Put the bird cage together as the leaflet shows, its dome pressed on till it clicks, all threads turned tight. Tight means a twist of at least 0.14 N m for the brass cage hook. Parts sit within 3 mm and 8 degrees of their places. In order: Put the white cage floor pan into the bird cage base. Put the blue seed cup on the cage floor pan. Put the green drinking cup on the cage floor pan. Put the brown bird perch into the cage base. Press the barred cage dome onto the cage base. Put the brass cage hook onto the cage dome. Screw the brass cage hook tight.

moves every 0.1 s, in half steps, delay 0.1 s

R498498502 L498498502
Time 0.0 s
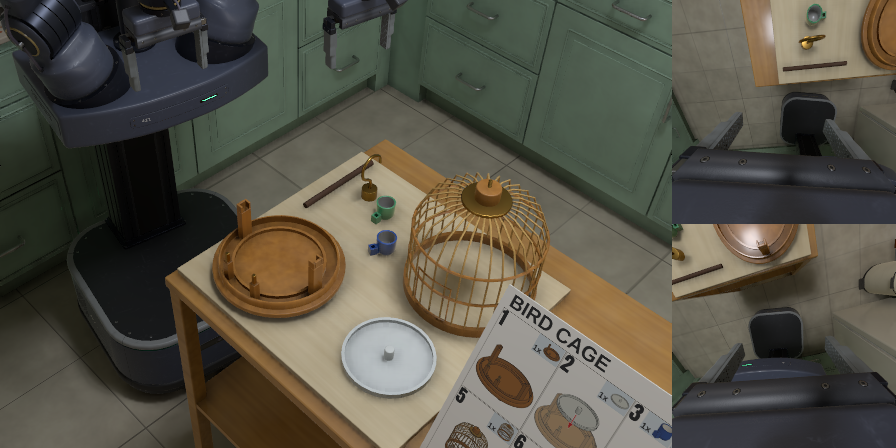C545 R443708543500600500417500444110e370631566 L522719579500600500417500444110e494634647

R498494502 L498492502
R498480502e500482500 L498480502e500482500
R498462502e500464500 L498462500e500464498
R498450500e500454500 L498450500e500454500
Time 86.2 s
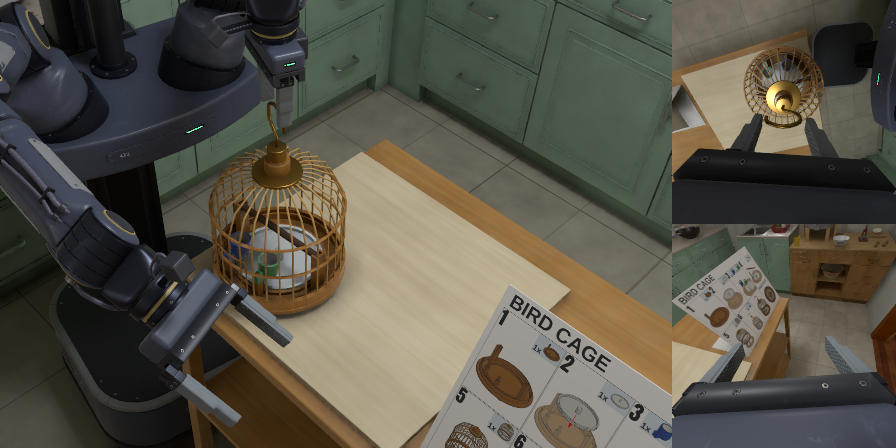C545 R491702390578550462456500410110e392666470 L489692500500600500450500587058e492623578

L500498502500376498500
L498500502500380500500
L498500502500378500500
L500498504500378500500
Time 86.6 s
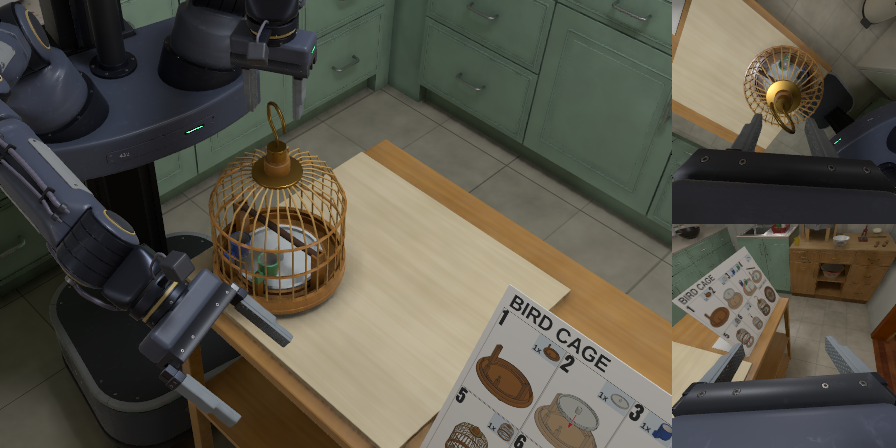C545 R491702390578550462456500410110e392666470 L489692500500600500401500515058e487621578

L500498502498378500500
L500498502498378500500
L500498504500380500500
L500500504500378500500
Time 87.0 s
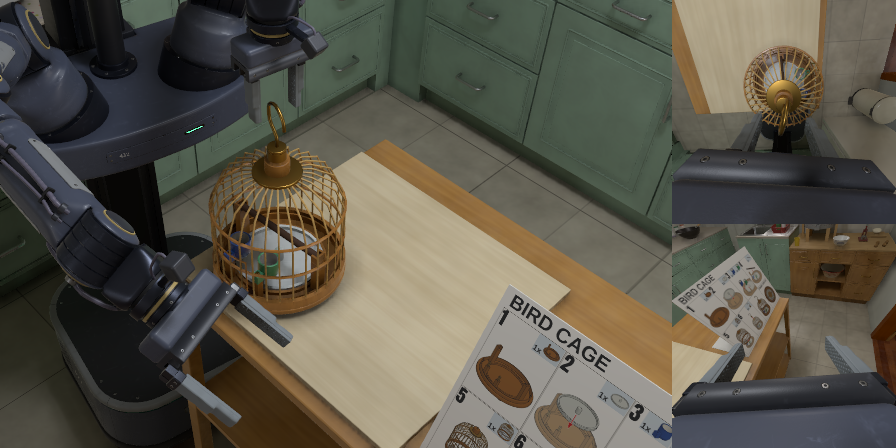C545 R491702390578550462456500410110e392666470 L489691500500600500427500432058e483620578

L500500502500380500500
L500498502500376500500
L500498502500380500500
L500498504498380500500
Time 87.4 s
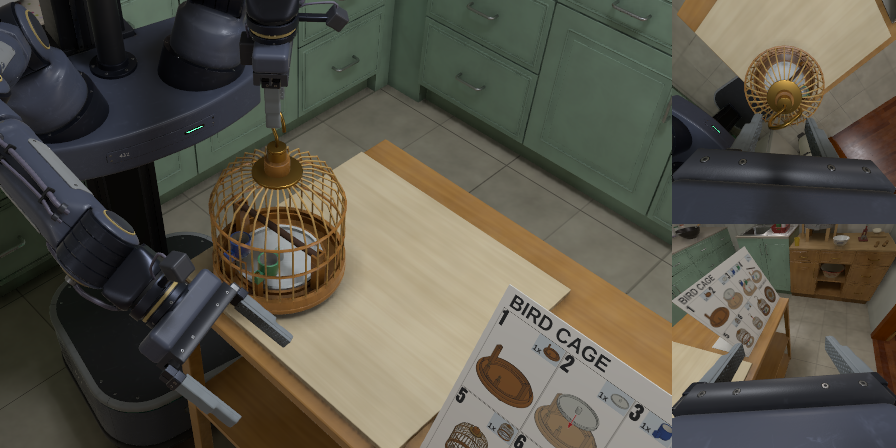C545 R491702390578550462456500410110e392666470 L489691500500600500507500400058e478619577

L500498504498378500500e466498490
L500498504500376500500
L498498502500378500475
L498500502500380500500
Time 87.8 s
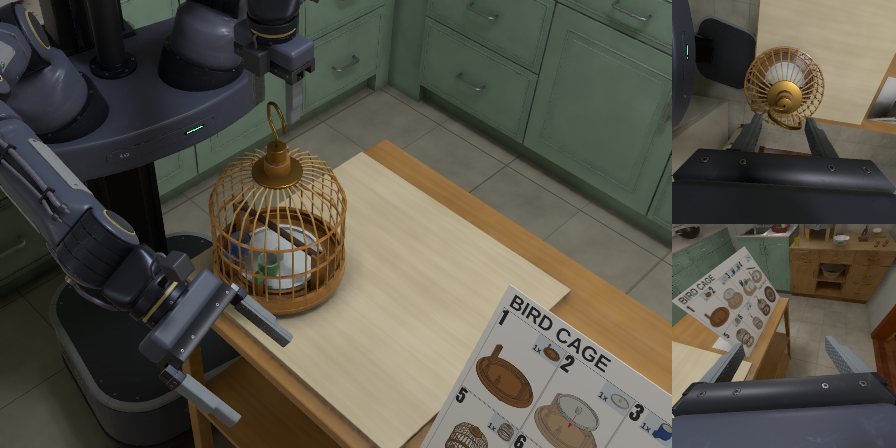C545 R491702390578550462456500410110e392666470 L489691500500600500582500443058e471618576

L500500502500386500460
L500498502500430500460
L500498502498472500465
hold
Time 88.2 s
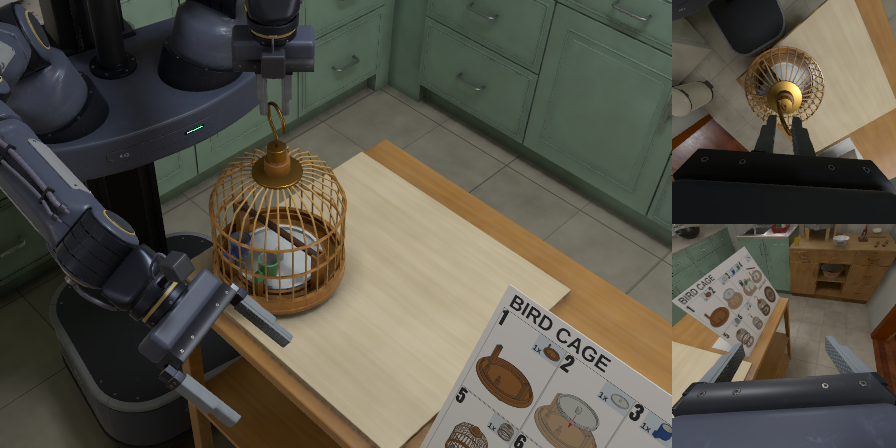C545 R491702390578550462456500410110e392666470 L489691500500600500600500506014e466618574

hold
hold
hold
hold
L498500504500550500500
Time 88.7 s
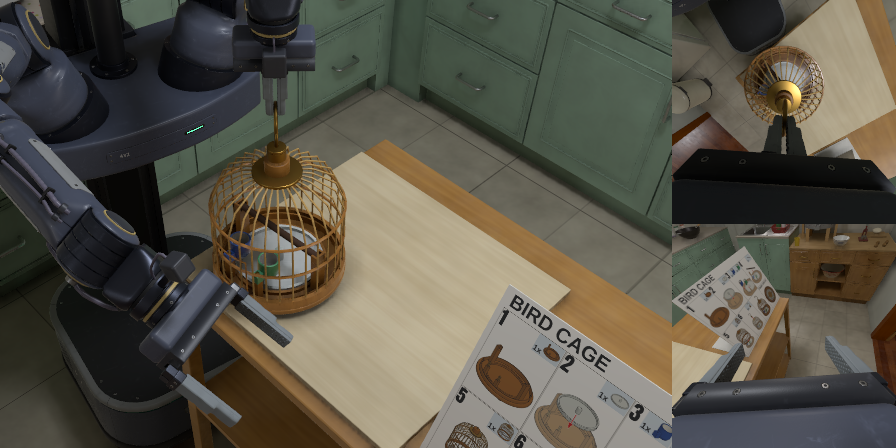C545 R491702390578550462456500410110e392666470 L489691500500600500600500506006e466618574

L498502504500600500500
L500504504500622500500
L498504504502622500500
L498504504502624500500
